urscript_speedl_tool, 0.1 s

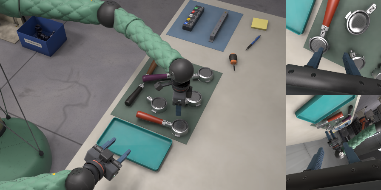R -115 1095 692, 51 34 79, -77 -24 59, 54. L 104 1204 946, 0 100 0, 16 0 99, 55. Camera 1291, -3 77 64, 100 3 0

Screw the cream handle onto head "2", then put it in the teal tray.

speedl(in_tool([-0.018, 0.053, 0.022, 0.02, 0.00, -1.97]), a=5) # right
rq_move(130) # right
speedl(in_tool([0.067, 0.304, -0.002, 0.00, -0.02, 0.14]), a=5) # left
rq_move(127) # left
